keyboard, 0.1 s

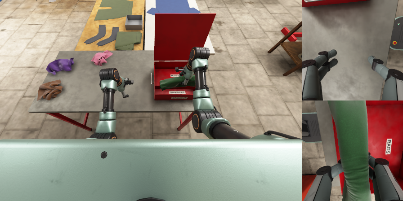R 204 616 447, -12 99 3, -1 -3 100, 0, tips 0 -5 142, 12 10 146, -12 8 145. L -162 653 413, 17 95 25, 2 26 -97, 70, tips 0 44 146, 12 -43 147, -12 -42 147. Base. Head 0 63. Camera 1637, 0 89 45, 100 0 0

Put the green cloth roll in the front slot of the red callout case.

B 1 -3 0.0
